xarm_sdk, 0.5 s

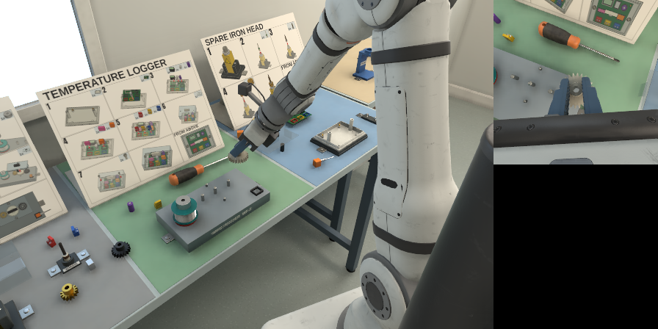R 567 84 113, 43 44 -79, 73 -69 2, 17. Camera -158 328 644, 75 -28 -60, -36 -93 -1
arm.set_servo_cartesian([566.8, 83.7, 113.0, 178.9, -37.6, 47.3])
arm.set_gripper_position(128)

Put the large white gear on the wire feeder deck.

arm.set_servo_cartesian([519.3, 159.2, 99.2, 179.6, -37.9, 52.2])
arm.set_gripper_position(0)
